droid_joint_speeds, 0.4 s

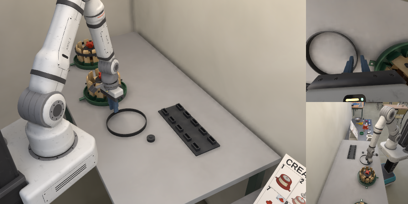R joints -13 37 132 0 11 22, 427 88 38, 0 0 -100, 14 99 0, 20. Torso joints 548. Base. Camera -313 -759 896, 62 51 -60, 62 -78 -2

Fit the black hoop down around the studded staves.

[0.00, 0.11, -0.01, 0.00, -0.10, 0.01, 0.81, 0.000, 0.000, 0.000, 0.000]
